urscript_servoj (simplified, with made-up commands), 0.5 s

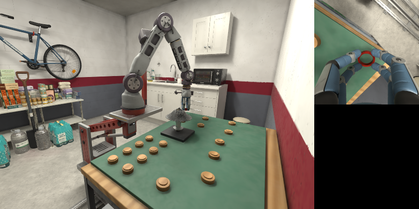R joints -54 24 131 0 24 -72, 528 326 67, 0 1 -100, -58 82 1, 22, tips 18 -20 146, 18 18 146, -18 19 146, -18 -19 146. Torso joints 391. Camera 994 -657 359, -59 77 -24, 80 61 1
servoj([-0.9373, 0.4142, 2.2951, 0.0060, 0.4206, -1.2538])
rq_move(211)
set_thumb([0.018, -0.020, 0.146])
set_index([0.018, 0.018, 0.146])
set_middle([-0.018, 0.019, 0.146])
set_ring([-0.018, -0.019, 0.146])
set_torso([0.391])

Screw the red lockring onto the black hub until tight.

servoj([-0.6968, 0.2100, 2.3884, -0.0017, 0.5352, -1.6533])
rq_move(241)
set_thumb([0.018, -0.018, 0.145])
set_index([0.018, 0.014, 0.146])
set_middle([-0.018, 0.016, 0.145])
set_ring([-0.018, -0.016, 0.145])
